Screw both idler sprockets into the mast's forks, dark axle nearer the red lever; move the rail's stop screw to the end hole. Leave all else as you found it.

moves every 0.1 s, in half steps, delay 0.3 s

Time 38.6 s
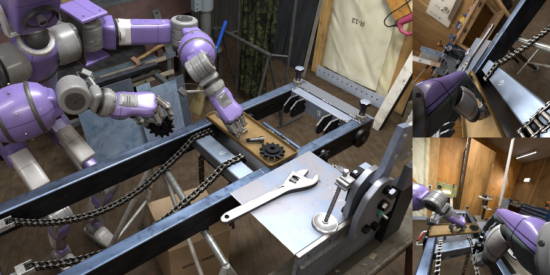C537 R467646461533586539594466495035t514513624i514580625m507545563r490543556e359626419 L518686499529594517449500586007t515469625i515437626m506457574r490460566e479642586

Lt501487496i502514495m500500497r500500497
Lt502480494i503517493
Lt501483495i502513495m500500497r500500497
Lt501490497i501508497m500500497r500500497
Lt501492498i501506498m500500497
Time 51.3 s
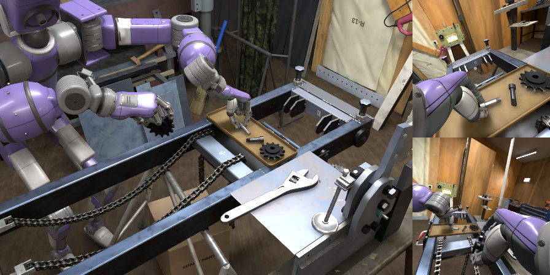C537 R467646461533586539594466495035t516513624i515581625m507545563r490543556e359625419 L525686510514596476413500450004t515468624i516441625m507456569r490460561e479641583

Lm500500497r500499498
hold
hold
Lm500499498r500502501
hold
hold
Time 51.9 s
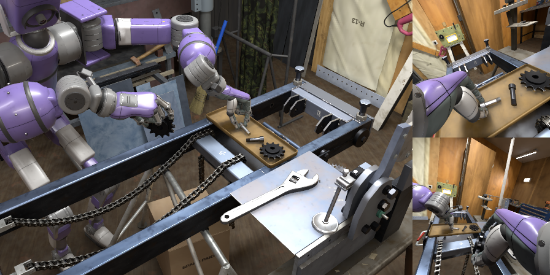C537 R467646461533586539594466495035t514513624i515581625m507545563r490543556e359625419 L525686510514596476413500450005t515468624i516441625m507456564r490459557e479641583

Lr500502501
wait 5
Rt503522496 L499492502
L501482503e500486500
L506470502
L515466505501500496500
L534472513502500492500
L554478522504498489500
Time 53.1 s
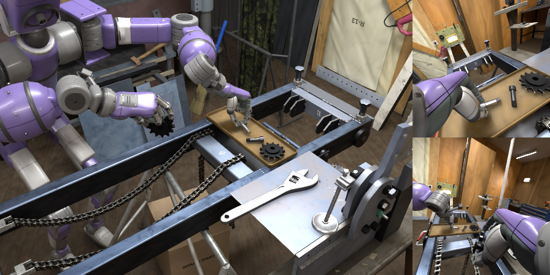C537 R467646461533586539594466495035t515513624i515581625m507545563r490543556e359625419 L525683511514596476413501450005t515468624i516441625m507455563r490462559e479640583

L574488531504496482500
L588496535505496478500
L594502539507496477500e499500502
L597502538507496477500e499500497
L597502538506496477500e501506492
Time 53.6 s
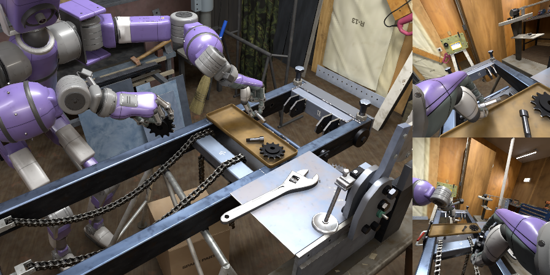C537 R467646461533586539594466495035t515513624i515581625m507545563r490543556e359625419 L539678516524595479415511449005t515468624i516441625m507455563r490462559e479638584

L595504537505498478500e502510486
L589510535507498479500e502514482
L580514532504498480500e504512476
L563524527502498486500
L546532521501498492500
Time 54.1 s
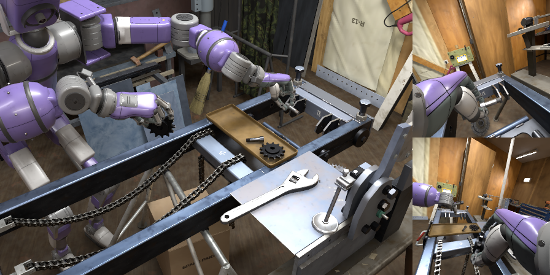C537 R467647461533586539594466495035t515513624i515581625m507545563r490543556e359625419 L565678527542590486420530448005t515468624i516441625m507455563r490462559e480639582

L532542519
L525544514
L519542513501500498500
L513540511
L510536508
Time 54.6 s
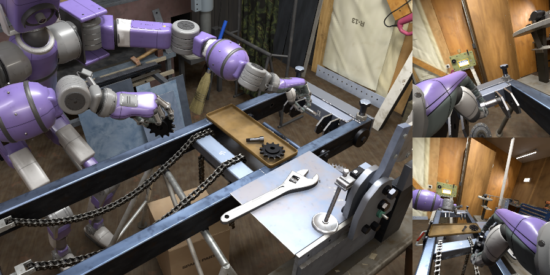C537 R467646461533586539594466495035t515513624i515581625m507545563r490543556e359625419 L579686533550586489424537447005t515468624i516441625m507455563r490462559e480643576

L508528507
L505520504
L503514503
hold
hold
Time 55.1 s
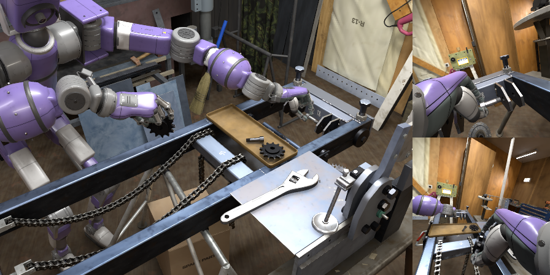C537 R467646461533586539594466495035t515513624i515581625m507545563r490543556e359625419 L582696535550586489424538447005t515468624i516441625m507455563r490462559e480648572

hold
hold
hold
L501498498
hold
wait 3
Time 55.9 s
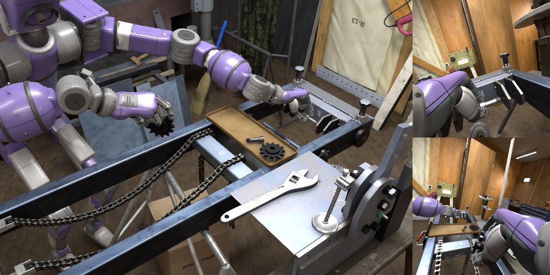C537 R467646461533586539594466495035t515513624i515581625m507545563r490543556e359625419 L583697536550586489424538447005t515468624i516441625m507455563r490462559e479649571

L501500498498500499500
L503500497497500497500
L506500496497500497500
L506500494496500499500
L507500492
L506500494
L504498493
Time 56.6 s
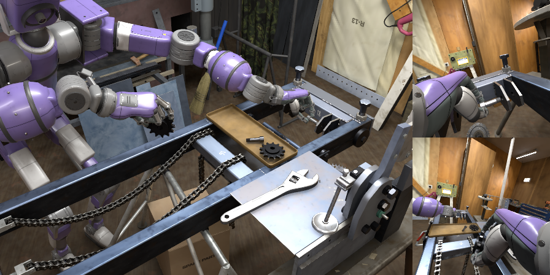C537 R467646461533586539594466495035t515513624i515581625m507545563r490543556e359625419 L583697535551585487425538446005t515468624i516441625m507455563r490462559e479650570

L502498492
L500500500
hold
hold
hold
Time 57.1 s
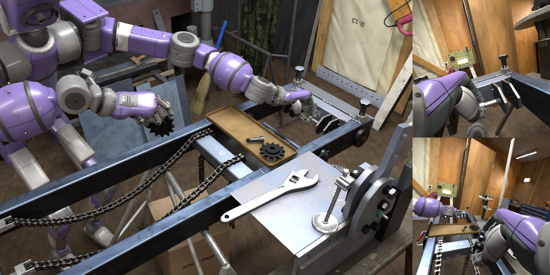C537 R467646461533586539594466495035t515513624i515581625m507545563r490543556e359625419 L585697534551585487425537446005t513468624i516441626m507455563r490462559e479650567

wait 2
L498500499
L497500501
L497500503500498500500
L494500504502496501500
L494500504502492501500
L494498504501490503500
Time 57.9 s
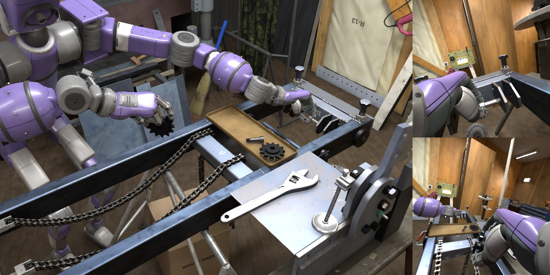C537 R467646461533586539594466495035t515513624i515581625m507545563r490543556e359625419 L584697534552585487425537446005t514468624i516441625m507455563r490462559e479650568

L497498501503492503500
L497498501504492501500
L498500499
hold
hold
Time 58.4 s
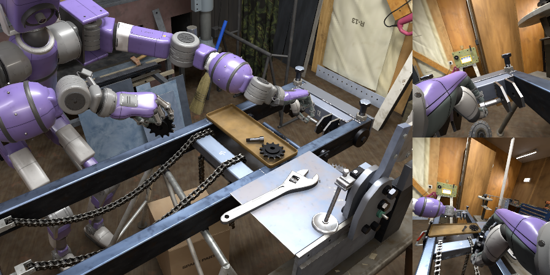C537 R467646461533586539594466495035t515513624i515581625m507545563r490543556e359625419 L583697535551586491427537442005t514468624i516441625m507455563r490462559e479650566

hold
hold
L499500502
hold
hold
L500500500
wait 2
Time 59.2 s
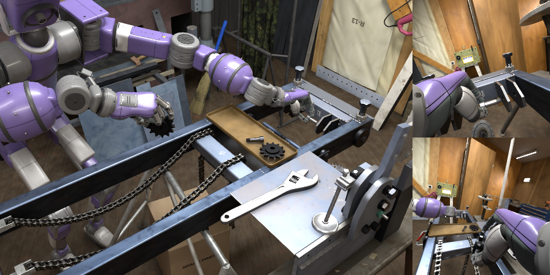C537 R467646461533586539594466495035t515513624i515581625m507545563r490543556e359625419 L583697535551586493429538441005t514468624i516441625m507455563r490462559e479650565

L501498498
L503498497498502499500
L504498495
L506500496498502499500
L504500493
L504498493
L504498493
hold
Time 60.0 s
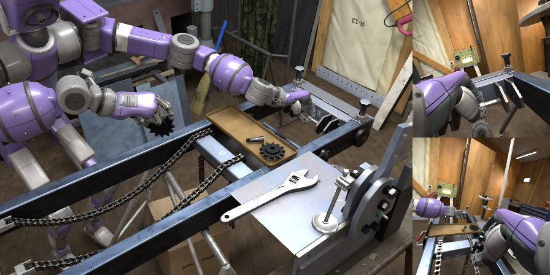C537 R467646461533586539594466495035t515513624i515581625m507545563r490543556e359625419 L584697534551585492428537441005t514468624i516441625m507455563r490462559e479650564

L500500500500500500500
hold
hold
hold
hold
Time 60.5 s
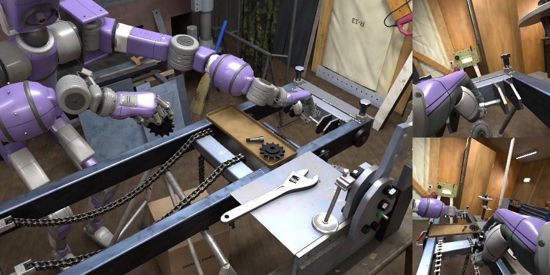C537 R467646461533586539594466495035t515513624i515581625m507545563r490543556e359625419 L585697534551585492428537441005t513468624i516441625m507455563r490462559e479650562

hold
L497500501
L497500503
L496500505498498499500
L494500506499496497500
L494500504499496497500
L495500503498496499500
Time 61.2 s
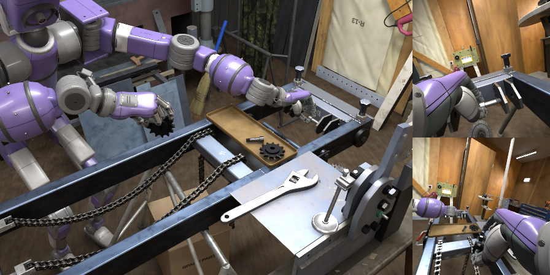C537 R467646461533586539594466495035t515513624i515581625m507545563r490543556e359625419 L584697534551585491428537441005t514468624i516441625m507455563r490462559e479650563

L497498501498496499500
hold
hold
hold
L500500500500502500500
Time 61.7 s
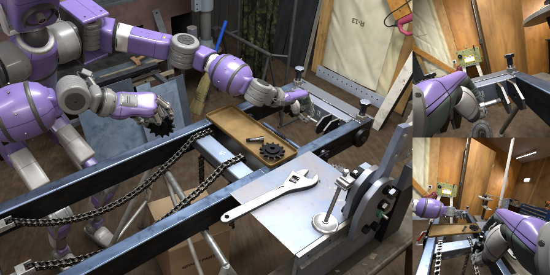C537 R467646461533586539594466495035t515513624i515581625m507545563r490543556e359625419 L583697535553585492431537438005t514468624i516441625m507455563r490462559e479651565

L503500499500504500500
L505500497500504500500
L506500496502504501500
L506500494
L504500493
L502498494
L502498492
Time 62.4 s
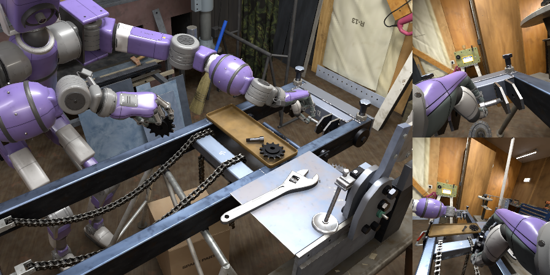C537 R467646461533586539594466495035t515513624i515581625m507545563r490543556e359625419 L584697534552585491429537440005t514468624i516441625m507455563r490462559e479651564

L500500500
hold
hold
hold
hold
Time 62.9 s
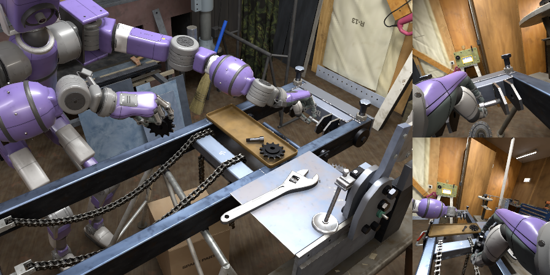C537 R467646461533586539594466495035t515513624i515581625m507545563r490543556e359625419 L585697534552585491429538440005t513468624i516441626m507455563r490462559e479651562

hold
L497500501
L497500503
L496500505
L494498506500498500500
L494498504
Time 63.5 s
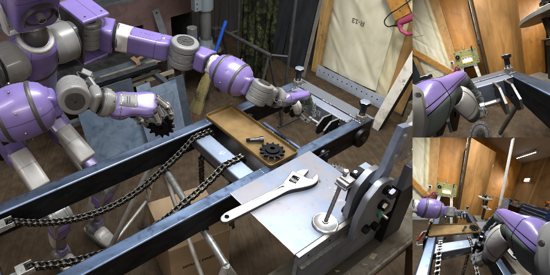C537 R467646461533586539594466495035t515513624i515581625m507545563r490543556e359625419 L584697534552585491429538441005t514468624i516441625m507455563r490462559e479651563

L495498503500498500500
hold
hold
hold
L501500498499500502500
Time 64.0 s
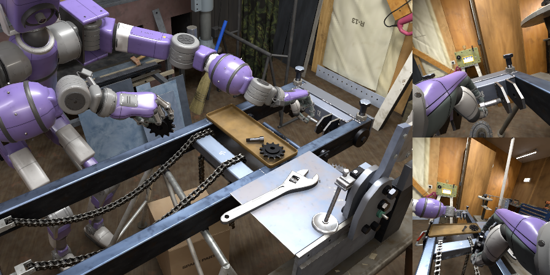C537 R467646461533586539594466495035t515513624i515581625m507545563r490543556e359625419 L583697535552585492430538440005t514468624i516441625m507455563r490462559e479651566

L501500496
L504500495
L504500493502502501500
L504498493
L504498493
L504498495
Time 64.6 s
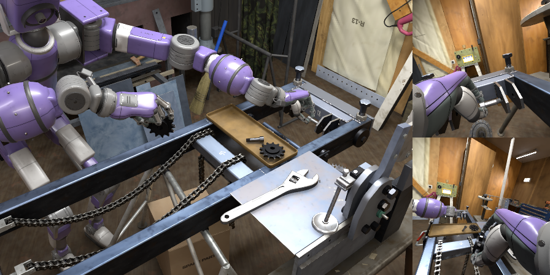C537 R467646461533586539594466495035t515513624i515581625m507545563r490543556e359625419 L584697534552585492429537440005t514468624i516441625m507455563r490462559e479651564

hold
L500500500
hold
hold
hold
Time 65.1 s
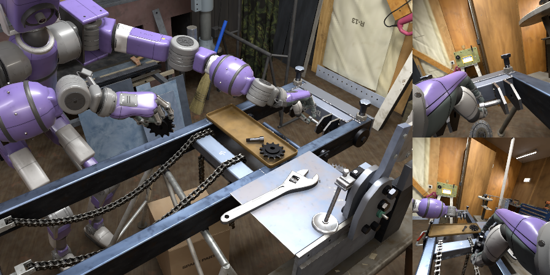C537 R467646461533586539594466495035t515513624i515581625m507545563r490543556e359625419 L584697534551585492429537440005t513468624i516441625m507455563r490462559e479651561

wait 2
L498500499
L497500503
L496500505498498499500
L496500507499496497500
L496500505497496497500
L496500505497496497500
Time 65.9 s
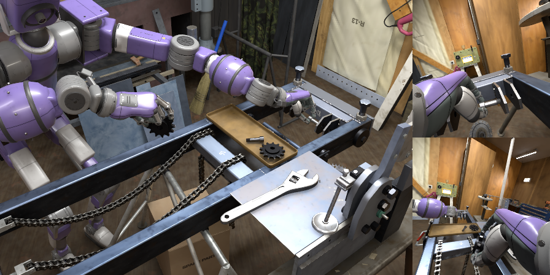C537 R467646461533586539594466495035t515513624i515581625m507545563r490543556e359625419 L584697534551585492429537440005t514468624i516441625m507455563r490462559e479651563

L497500503
hold
hold
hold
L502500501500502500500
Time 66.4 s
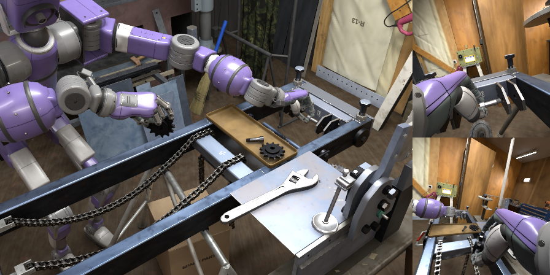C537 R467646461533586539594466495035t515513624i515581625m507545563r490543556e359625419 L583697535554584492432537437005t514468624i516441625m507455563r490462559e479651565

L503500499500508500500
L505498497500508500500
L506498496500506500500
L505498491
L505500491
hold
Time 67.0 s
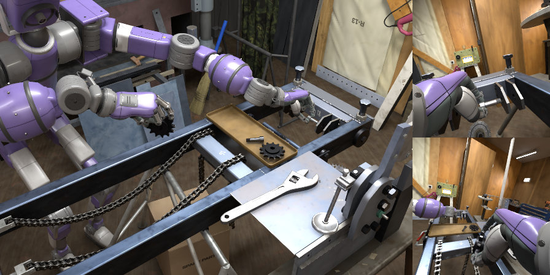C537 R467646461533586539594466495035t515513624i515581625m507545563r490543556e359625419 L584697535553584490429537440005t514468624i516441625m507455563r490462559e479651566

hold
L500498500
hold
hold
hold
L501500498
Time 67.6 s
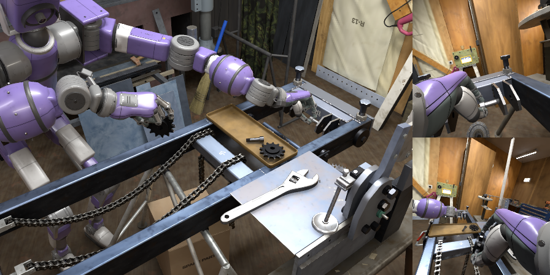C537 R467646461533586539594466495035t515513624i515581625m507545563r490543556e359625419 L585697533553584489429537441005t514468624i516441625m507455563r490462559e479651563

L501500496
L502500494
L504500495
L504502495
L502506494
L501508496
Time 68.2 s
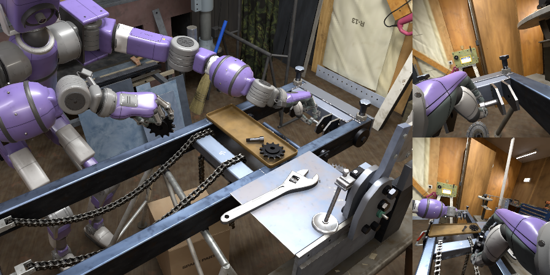C537 R467646461533586539594466495035t515513624i515581625m507545563r490543556e359625419 L585697532553584489428537441005t514468624i516441625m507455563r490462559e479651562

L501510496
L501510496
L499508496
L499506496
hold
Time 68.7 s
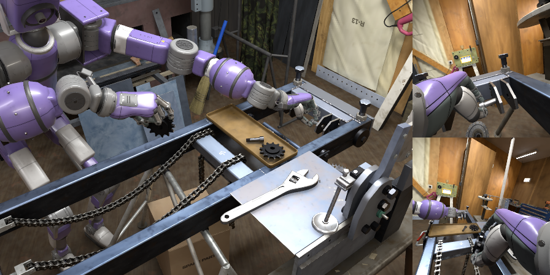C537 R467646461533586539594466495035t515513624i515581625m507545563r490543556e359625419 L586699532553584489429537441005t514468624i516441626m507455563r490462559e478652558

hold
Rt501522496i502481498
hold
hold
L500498494
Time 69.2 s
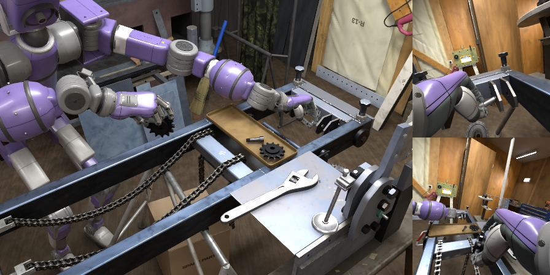C537 R467646461533586539594466495035t515513624i515581625m507545563r490543556e359625419 L586700532553584489429537441005t514468624i516441626m507455563r490462559e478653557

L501496492
hold
L501500492
hold
L500502494
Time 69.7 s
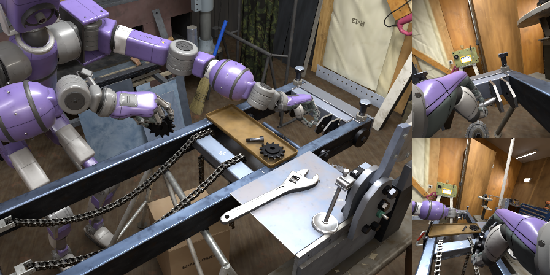C537 R467646461533586539594466495035t514513624i515581626m507545563r490543556e359625419 L586699532553584490429538441005t514468624i516441626m507455563r490462559e478653557

hold
hold
hold
L499502491
L496504492
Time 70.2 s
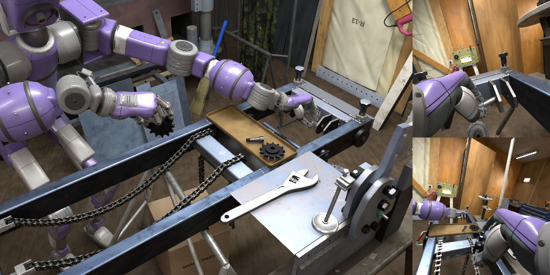C537 R467646461533586539594466495035t514513624i515581626m507545563r490543556e359625419 L586700532553584490429537441005t514468624i516441626m507455563r490462559e478653557

L496504492
Rt503522496
hold
hold
R500498494501506504500 L500502494501502503500t501492497i501509497
R500500487504514508500 Lt500501500i500501500
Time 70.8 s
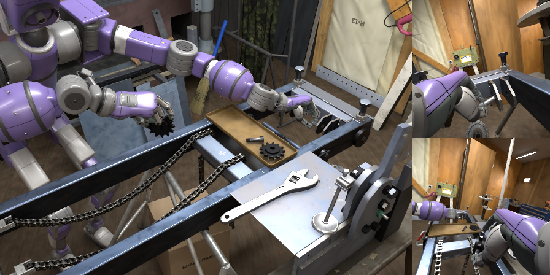C537 R467646461533586539594466495035t514513624i515581626m507545563r490543556e359625419 L586700531553584489429538440004t515467624i515440626m507455563r490462559e478653557

R502500482508524515500 L499500496i500499500
R502502475510532520500 Lt500502500i500499500
R500500473510536522500 Lt500502500i500499499
R499502470511540525500 Lt500503500i500498499
R500502468513540523500 L497494501t501506500i500493499m500501504r500499503
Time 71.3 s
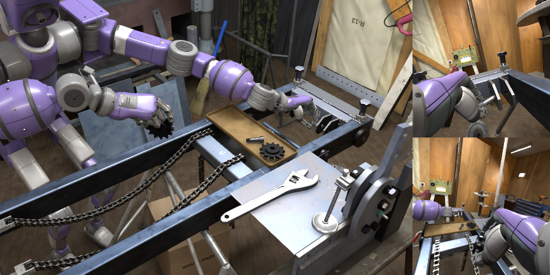C537 R467647458531587538595472485035t515513624i515581626m507545563r490543556e359623420 L586700531552585490428537441007t514468624i515438626m507455563r490462559e478653557

R500502466515540524500 L493486502t501505501i500494500r500499504
R500504468515540524500 L486476504i500496500m500501508r500499505
R500502468517540525500 L482470505502502501500m499501507r500499504
R500502468518538523500e519478513 L481468506506506500500m499500506r500499503
R500502468518538521500 L482468505513512500500i500501500m500500502r500499502
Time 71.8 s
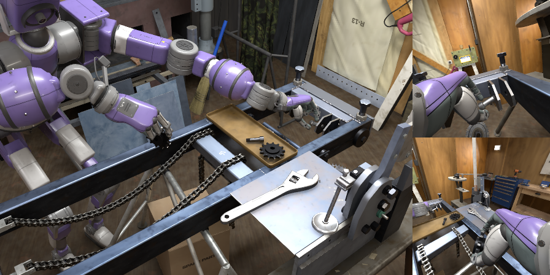C537 R467648451526588539587496451035t515513624i515581626m507545563r490543556e362617422 L585699531552585490428537441015t515474624i515432625m507456566r490461561e478652559

R498504468519538519500 L485470501523522501500m500499502
R497506465524540518500 L489472501533530502500e503474537
R495506465526540517500 L491476501539536502500
R494506467526538517500 L491476501543540504500
R494506467527538515500 L491478501545540504500
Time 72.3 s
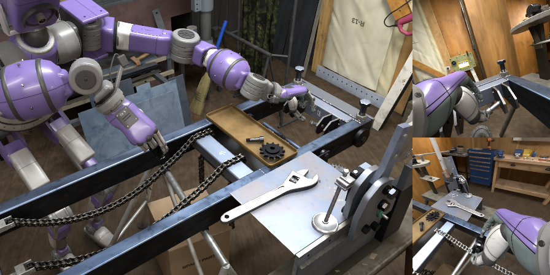C537 R467649442523586545562523425034t515514624i515581626m507545563r490543556e367613425 L580691532551586493423542452016t515475625i515431625m506457573r490460566e480648572

R494506467526538511500 L494476500543540504500
R492506466527538509500 L494478500543540504500
R490508465527540507500 L491478501543542504500
R490508467526540504500 L491480501543540504500
R487508468527540502500t504522496 L491478501543540504500
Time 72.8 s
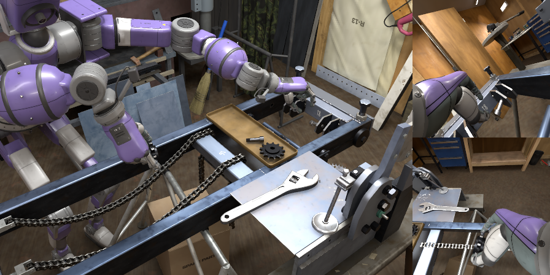C537 R466651434530577556529549418034t515514624i515582626m507545563r490543556e369613425 L578685533549587509413549499016t515475625i515431625m506456574r490460566e479642581

R487506468527540500500 L491478501543540504500e496470518
R487508468528540499500 L491478503544540502500
R488508471527540496500 L491478503544540502500
R486510472525542494500 L489480503546540502500
R485508474523542493500 L488478505544536500500
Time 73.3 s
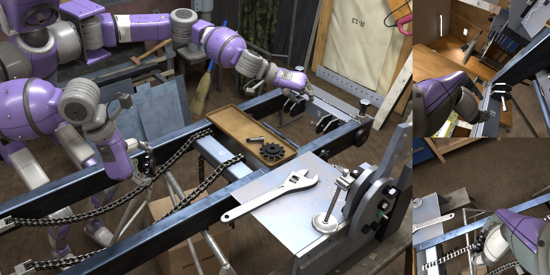C537 R464653425549563560497570428034t516514624i515582626m507545563r490543556e367617423 L576679533553581524421537549016t515475625i515431625m506456574r490460566e479636587

R486508472524542491500e464506488 L487476508547534497500e499488508
R487508475522540490500 L484476511547530490500e494480517
R487510477521542488500 L482476517549526485500
R487512477519544487500 L479476520549522478500
R488506477518544485500 L479474520550522476500
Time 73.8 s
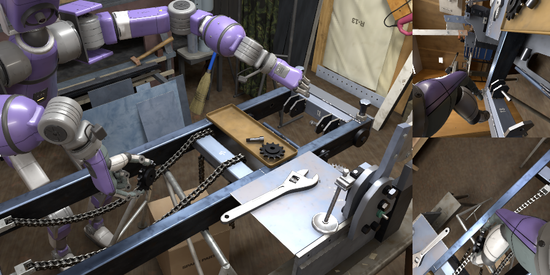C537 R462655417574547549478585452034t516514624i515582626m507545563r490543556e358620420 L573672535563568536444509582016t515475625i515431625m506456574r490460566e478631590

R488508479516544484500t501521496i502479497 L480474523550522476500
R488508479514544483500e466498495 L479474525550522474500
R490508480511544485500e469500498 L477472524549520474500
R492508480511546485500e475500498 L479474525548520476500
R494508481509546484500 L479474525550522476500
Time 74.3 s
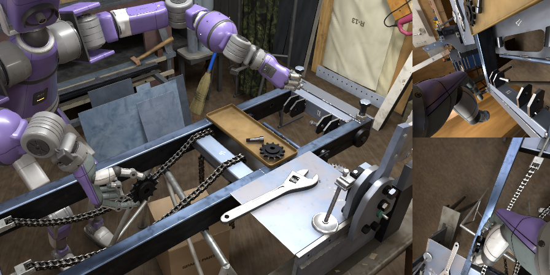C537 R459657410593530521475594477034t517514624i515582626m507545563r490543556e348624418 L569665540583536544462477590016t515475625i515431625m506456574r490460566e475628598

R494506481507546484500 L481476527550520476500
R496508480505548485500 L481474527550520474500
R496508480504548487500 L481474527549522474500
R497508482502546486500 L483474526548522476500
R499504485502540488500 L486476525543518478500
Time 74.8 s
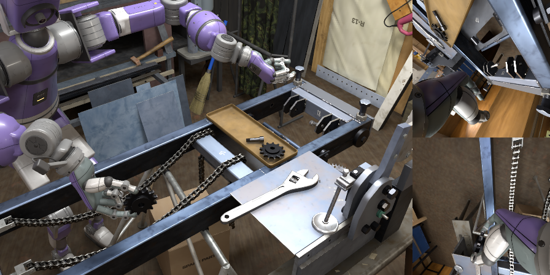C537 R457659403597515483484598494034t516514624i515582626m507545563r490543556e343624417 L564656546594497533470445578016t515475625i515431625m506456574r490460566e470629608

R501502485501532490500 L487480519533514481500
R501502490500522494500 L491486514523510488500
R499502496499514496500 L496492507513506494500
hold
hold
